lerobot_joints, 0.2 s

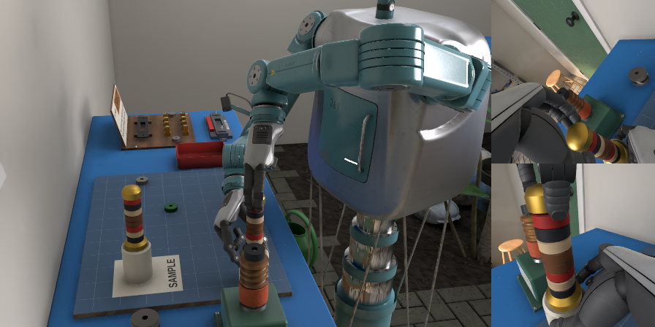R joints 37 3 -52 89 33 -50 53, 451 157 79, -20 68 -70, 96 29 0, 34, tips 15 13 124, 15 79 125, 7 45 63. L joints 117 24 -114 114 81 -99 144, 447 162 211, 0 0 -100, -53 -85 0, 43, tips 15 -18 124, 23 -75 125, 6 -76 125. Torso joints 355. Base. Camera 868 946 696, -41 -81 -42, -89 45 1
{"right_j1.pos": 36.5, "right_j2.pos": 2.9, "right_j3.pos": -52.3, "right_j4.pos": 88.8, "right_j5.pos": 32.7, "right_j6.pos": -49.7, "right_j7.pos": 52.5, "right_grip.pos": 35, "right_thumb_x.pos": 14.8, "right_thumb_y.pos": 13.3, "right_thumb_z.pos": 124.4, "right_index_x.pos": 15.0, "right_index_y.pos": 78.8, "right_index_z.pos": 125.2, "right_middle_x.pos": 6.6, "right_middle_y.pos": 45.2, "right_middle_z.pos": 62.5, "left_j1.pos": 117.2, "left_j2.pos": 23.9, "left_j3.pos": -114.4, "left_j4.pos": 114.1, "left_j5.pos": 81.1, "left_j6.pos": -98.6, "left_j7.pos": 144.1, "left_grip.pos": 45, "left_thumb_x.pos": 15.2, "left_thumb_y.pos": -17.7, "left_thumb_z.pos": 123.9, "left_index_x.pos": 23.4, "left_index_y.pos": -75.4, "left_index_z.pos": 125.5, "left_middle_x.pos": 6.4, "left_middle_y.pos": -75.9, "left_middle_z.pos": 125.4, "t1.pos": 355.2, "forward.pos": 0.0, "left.pos": 0.0, "turn_left.pos": 0.0}

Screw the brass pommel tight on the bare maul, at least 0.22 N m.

{"right_j1.pos": 36.4, "right_j2.pos": 2.9, "right_j3.pos": -52.4, "right_j4.pos": 88.3, "right_j5.pos": 32.6, "right_j6.pos": -49.5, "right_j7.pos": 52.3, "right_grip.pos": 20, "right_thumb_x.pos": 15.5, "right_thumb_y.pos": 46.3, "right_thumb_z.pos": 116.3, "right_index_x.pos": 18.5, "right_index_y.pos": 46.9, "right_index_z.pos": 117.2, "right_middle_x.pos": 6.7, "right_middle_y.pos": 45.3, "right_middle_z.pos": 62.4, "left_j1.pos": 116.2, "left_j2.pos": 22.4, "left_j3.pos": -113.8, "left_j4.pos": 111.1, "left_j5.pos": 84.1, "left_j6.pos": -100.8, "left_j7.pos": 148.6, "left_grip.pos": 45, "left_thumb_x.pos": 15.4, "left_thumb_y.pos": -17.5, "left_thumb_z.pos": 123.9, "left_index_x.pos": 23.5, "left_index_y.pos": -75.1, "left_index_z.pos": 124.9, "left_middle_x.pos": 6.4, "left_middle_y.pos": -75.9, "left_middle_z.pos": 125.4, "t1.pos": 355.0, "forward.pos": 0.1, "left.pos": 0.2, "turn_left.pos": 0.0}
